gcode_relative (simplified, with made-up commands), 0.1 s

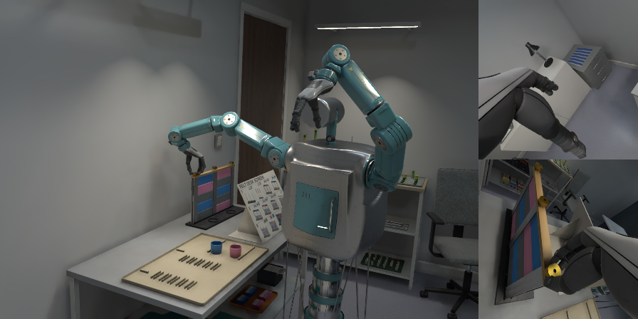R 155 -713 282, 0 0 -100, -93 37 0, 23, tips 14 27 125, 22 65 126, 4 65 126. L 478 184 624, 0 0 -100, -100 0 0, 96, tips 15 12 123, 21 -106 124, 4 -106 125. Base. Camera 1499 912 750, -70 -69 -18, -70 71 4

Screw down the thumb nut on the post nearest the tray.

T1 G91 G1 X-0.2 Y0.0 Z0.6 A0.0 B0.0 C3.0 S25.6
T1 M100 (thumb) 0.5 -1.9 0.3
T1 M100 (index) 0.2 1.9 0.2
T1 M100 (middle) 0.0 1.0 0.1
